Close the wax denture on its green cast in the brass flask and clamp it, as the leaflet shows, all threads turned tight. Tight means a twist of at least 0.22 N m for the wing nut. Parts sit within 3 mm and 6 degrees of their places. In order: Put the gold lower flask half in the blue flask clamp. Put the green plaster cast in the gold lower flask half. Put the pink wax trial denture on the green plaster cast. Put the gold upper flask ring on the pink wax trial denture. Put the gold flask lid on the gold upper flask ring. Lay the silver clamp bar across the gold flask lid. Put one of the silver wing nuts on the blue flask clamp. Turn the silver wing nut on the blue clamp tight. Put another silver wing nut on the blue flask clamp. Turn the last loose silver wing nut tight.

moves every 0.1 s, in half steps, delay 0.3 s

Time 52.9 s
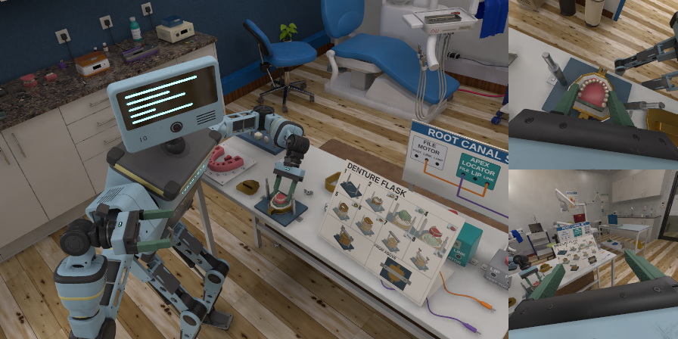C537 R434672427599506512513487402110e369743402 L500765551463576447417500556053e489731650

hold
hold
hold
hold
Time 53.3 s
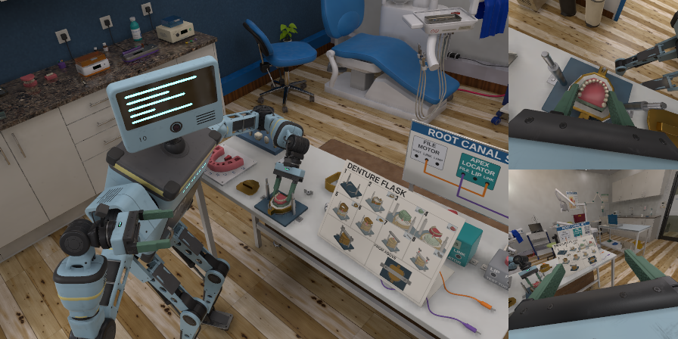C537 R434672427599506512513487402110e369743402 L500765551464576446417500556053e489731650

hold
L500500500501500501510
L500500500501500501507
hold
hold
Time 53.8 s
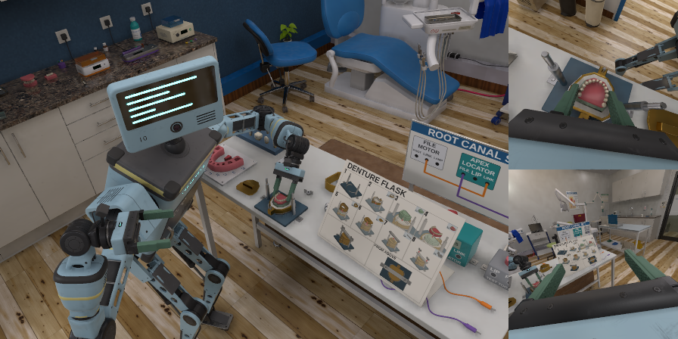C537 R434672427599506512513487402110e369743402 L500765551464576446417500556053e489731650

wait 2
L507472501500494500500
L517446502501484499500
L527456503501474499500
L533484506501468499500
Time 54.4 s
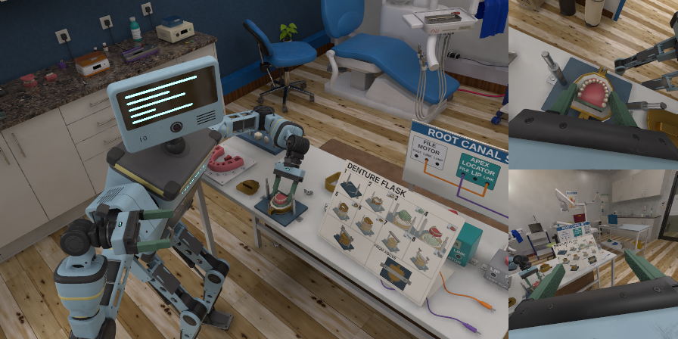C537 R434672427599506512513487402110e369743402 L500765551463576447417499556060e489731649

L540496507501464499500
L540498507503464500500
L540500507503464500500
L540500507501462499500
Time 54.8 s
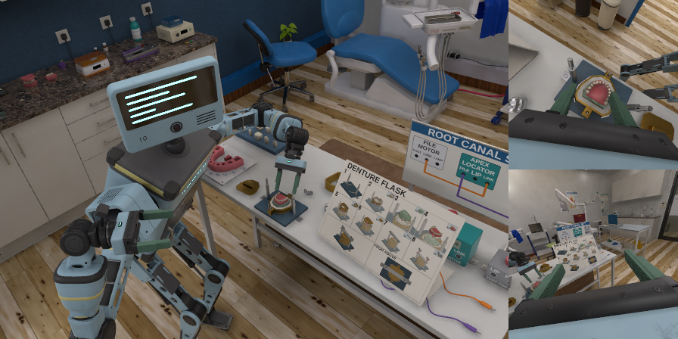C537 R434672427599506512513487402110e369743402 L506757551474577442409500541060e488728652

L541502508501462499500
L540500507503464500500
L539500508503464500500
L539500508503464497500
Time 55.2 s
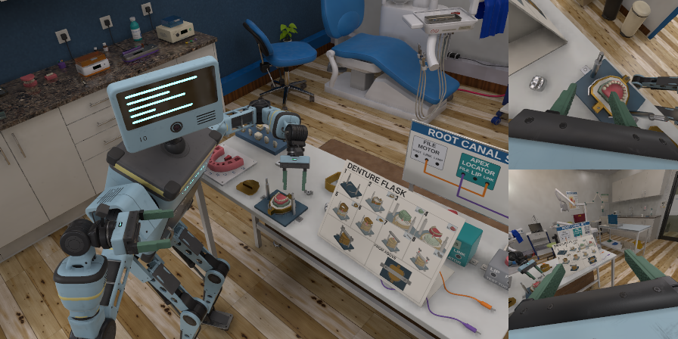C537 R434672427599506512513487402110e369743402 L515757553491578438401499514060e486726655

L540500510504464498500
L540500510503464500500
L540502510501462501500
L537502510501462501500
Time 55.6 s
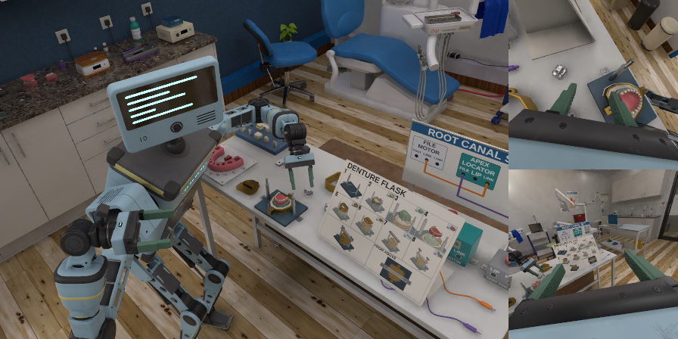C537 R434672427599506512513487402110e369743402 L523757554508579440401500487060e485725656

L537500510503464500500e508496494
L537500510503464500500
L539500511503464500500
L537500513501464501500
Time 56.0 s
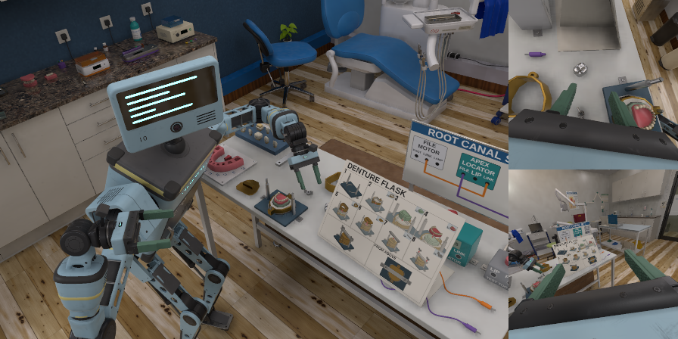C537 R434672427599506512513487402110e369743402 L532757556524580445409499459060e486725655

L536500511501464501500
L536500511503464503500
L536500511503462503500
L536500511501462501500
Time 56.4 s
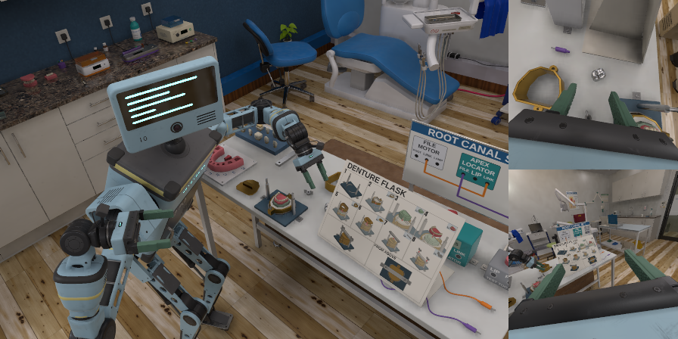C537 R434672427599506512513487402110e369743402 L540757559537581455423500436060e488725652

L535500513501464501500
L535500513501464501500
L535500513501464501500
L535500513503464503500
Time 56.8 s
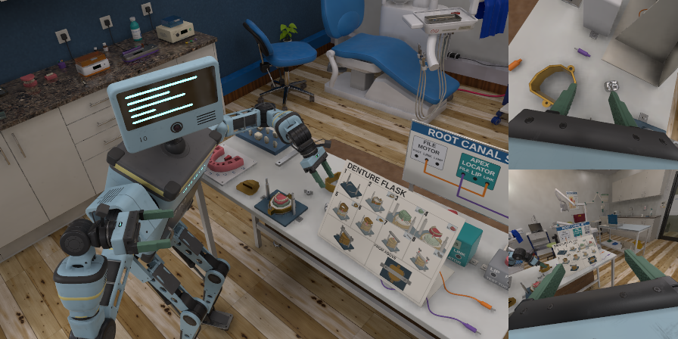C537 R434672427599506512513487402110e369743402 L548757561546583468444499417060e492727648

L533500511503466503500
L529500510501468501500
L524500509500472500500
L520500508501478501500e512494481
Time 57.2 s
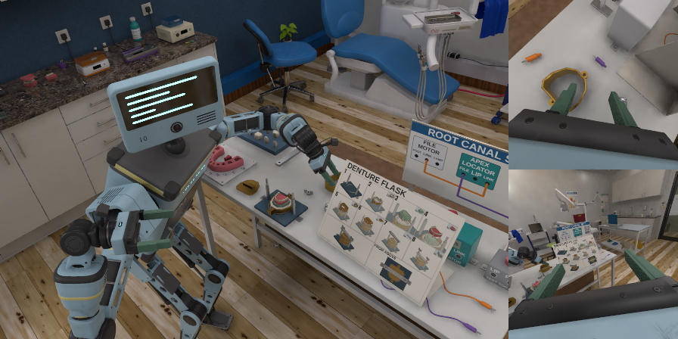C537 R434672427599506512513487402110e369743402 L556758564551584482468500405060e496728642

L510500504501488501500
L504500501
hold
hold
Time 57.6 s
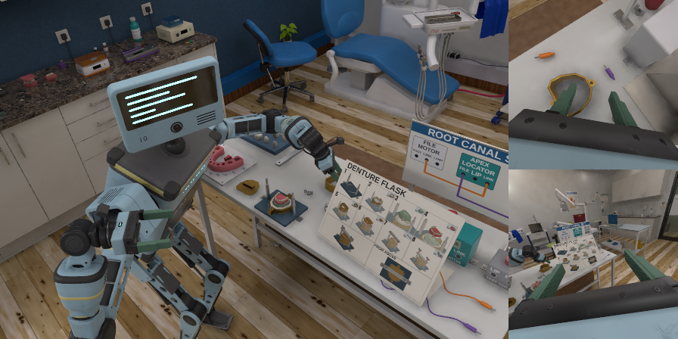C537 R434672427599506512513487402110e369743402 L562758566553585494489500401060e500728636

hold
L500524500500498500464
L500548497
L500556497
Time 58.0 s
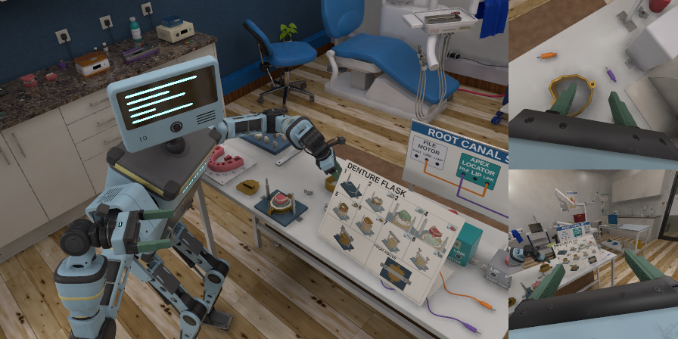C537 R434672427599506512513487402110e369743402 L562758566553585495491500400060e500728636

L499550499
L500540500
L500528500
L500514500
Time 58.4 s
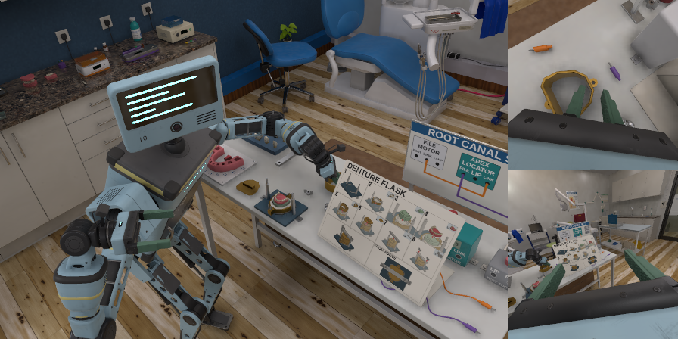C537 R434672427599506512513487402110e369743402 L562767566553585496492500400024e499731636

hold
hold
L500500500500500500476
hold
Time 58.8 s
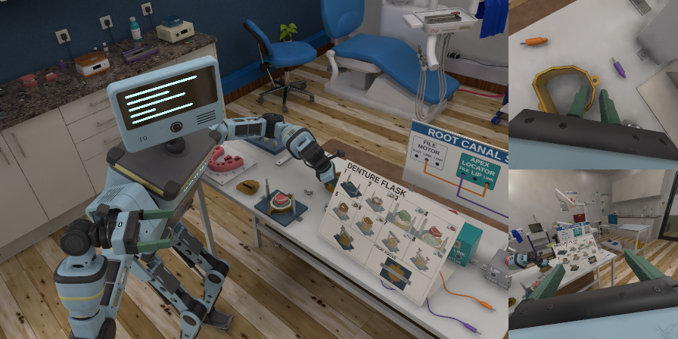C537 R434672427599506512513487402110e369743402 L562772566553585496492500400024e498734636

hold
hold
hold
hold
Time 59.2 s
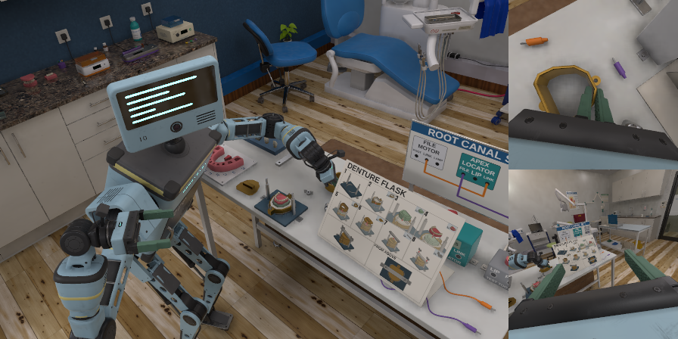C537 R434672427599506512513487402110e369743402 L562772566553585496492500400008e498734636

L500472500
L500444500
L501428499
L499428499
L499436499
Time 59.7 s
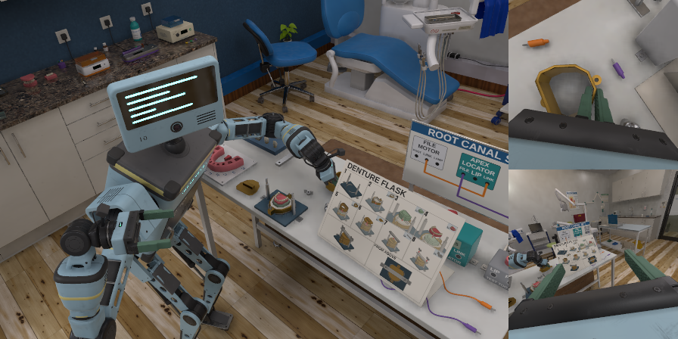C537 R434672427599506512513487402110e369743402 L562769566552585495492500400007e498733636

L500452500
L500474500
hold
L499496501
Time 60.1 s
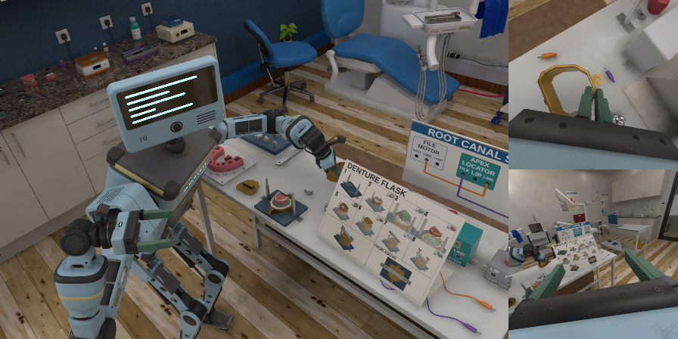C537 R434672427599506512513487402110e369743402 L562755566553585495492500400007e500728635

hold
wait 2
L500498500501500499500 B496500500
B485501501
B470501502
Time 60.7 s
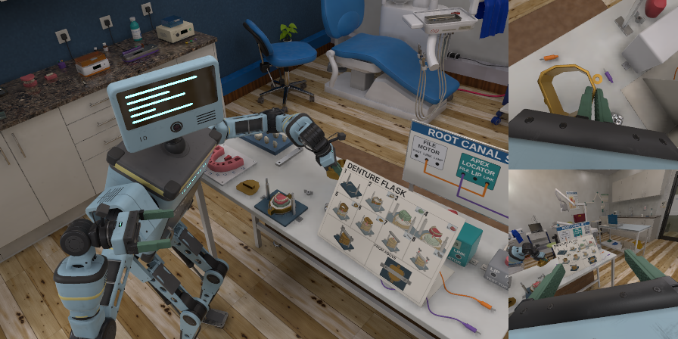C537 R434672427599506512513487402110e369743402 L562753566553585495492500400007e501727634

B457502503
B448503503
B444503503
B446502503
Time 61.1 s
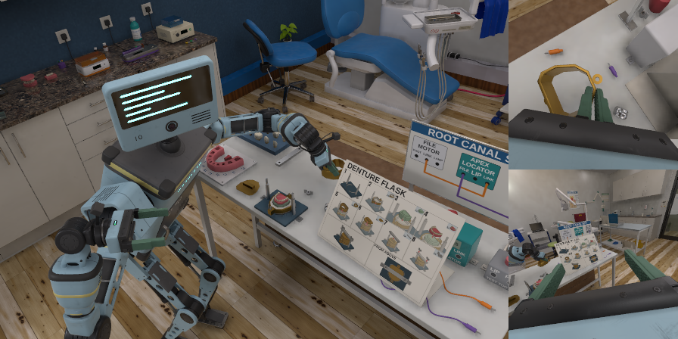C537 R427672431599507513513487402110e364743405 L555754570553585496492500400007e495727637

B454502502
B466501502
B481501501
hold
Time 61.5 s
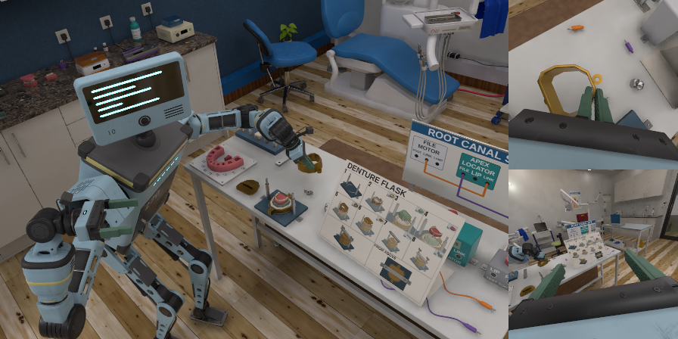C537 R405671441599506514514487402110e344743414 L532753582553585496493500400007e473727648

hold
hold
hold
hold
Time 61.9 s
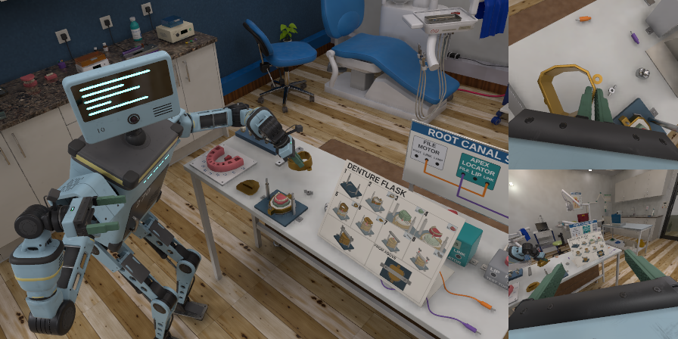C537 R399672444599506514514487402110e335743418 L526753585553585496493500400007e463727653

hold
hold
L490498488500512500500
L478498477500524500500
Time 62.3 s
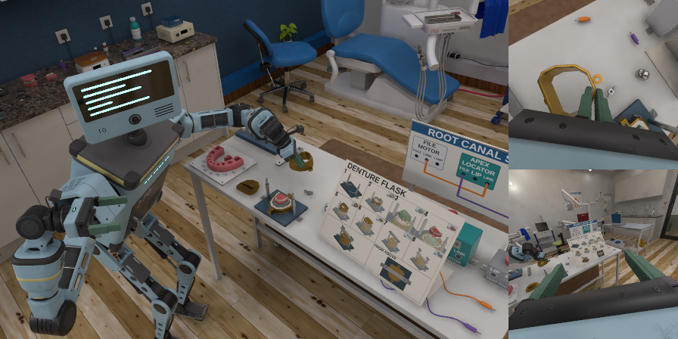C537 R400672444599506514514487402110e335743418 L526753584553585496493500400007e464727652

L470496470503532500500
L469498466503536500500
L470498464500536500500
L469498466500536500500
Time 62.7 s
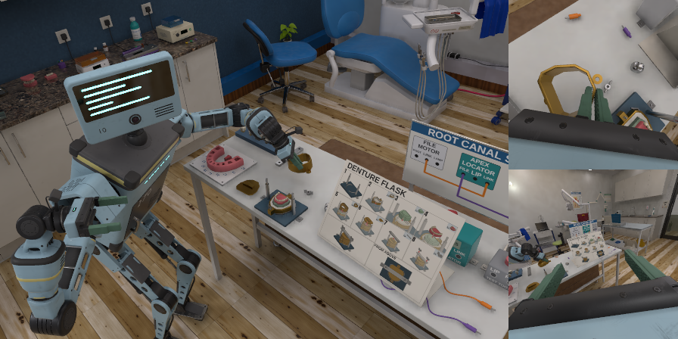C537 R400672444599506514514487402110e335743418 L523753581552585490481500402007e463727653

L467498467501536501500
L467498467501536501500
L469498466501536499500
L467498467501536499500
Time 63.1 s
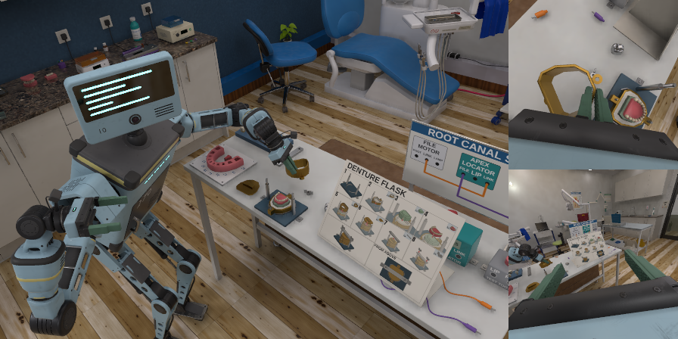C537 R400672444599506514514487402110e335743418 L516753573547585476455500411007e462728655

L467498467500536500500
L466496466500536500500
L466496466500536500500
L466498469500536500500
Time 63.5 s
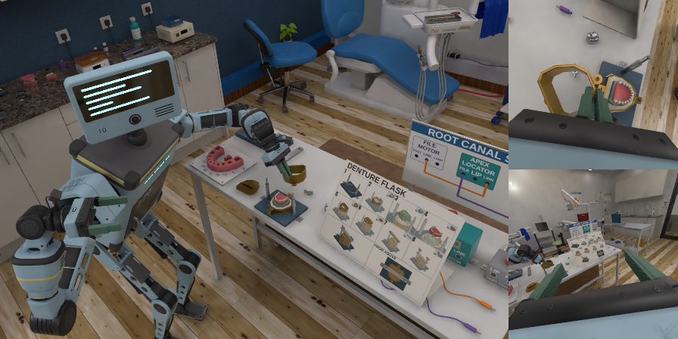C537 R400672444599506514514487402110e335743418 L509753566539585465432500426007e462728655

L466498469500536500500
L465498468501536499500e507498490
L466498469501534499500e508496488
L466500469500534500500
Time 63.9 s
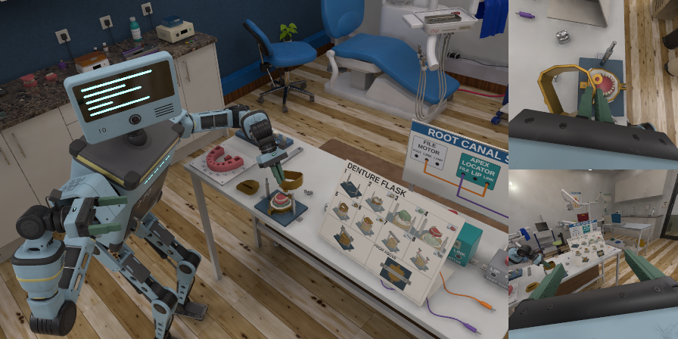C537 R400672444599506514514487402110e335743418 L502753559527585455415500448007e462729653

L468504470501534501500
L469506474500532500500
L475512480500526500500
L481516482501520499500
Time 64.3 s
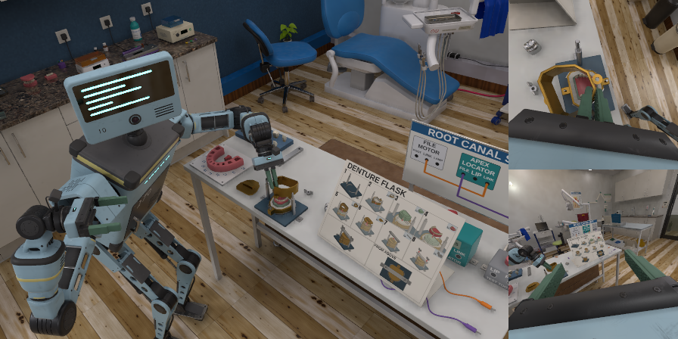C537 R400672444599506514514487402110e335743418 L494753552514585450404499472007e464729650

L490514491500512497500
L496510496
L497506500
L500504500
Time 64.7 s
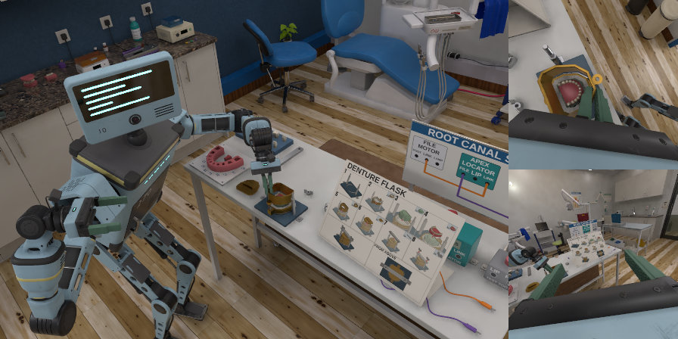C537 R400672444599506514514487402110e335743418 L489757548505586449401500490007e465731647

hold
L500502500
hold
hold
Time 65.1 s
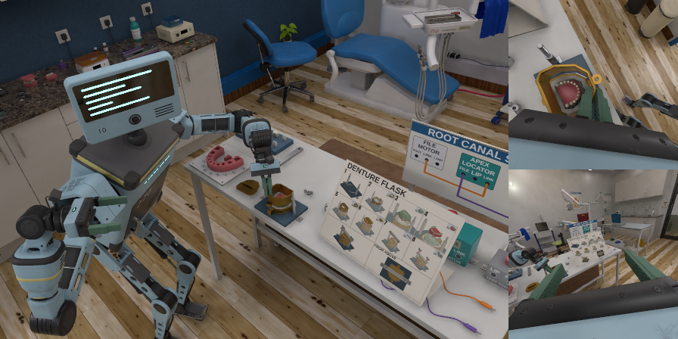C537 R400672444599506514514487402110e335743418 L489758548505585448400500491007e465732647

hold
L501500501504498498500
L504506504514492497500
L504508501515490495500
L501508501
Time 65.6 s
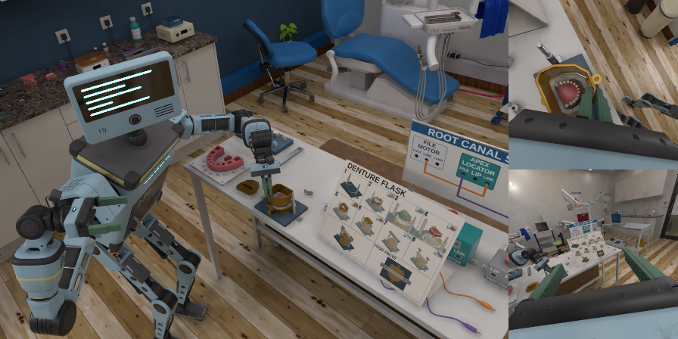C537 R400672444599506514514487402110e335743418 L489758548505585448400500490007e465732647

L500508500
L500510500
L499508499
L497508500
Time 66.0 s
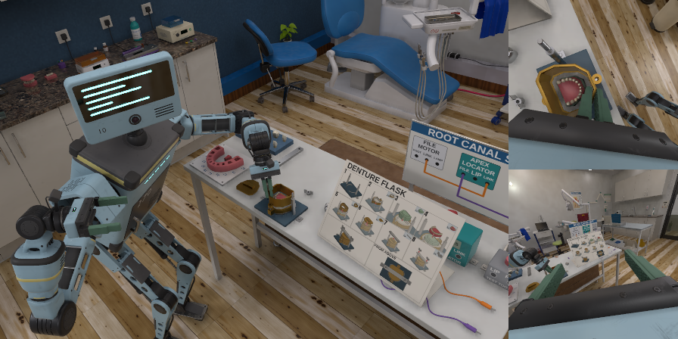C537 R400672444599506514514487402110e335743418 L490760548510589456401504485007e467731644

L497508500
L500510500
L500510500
hold
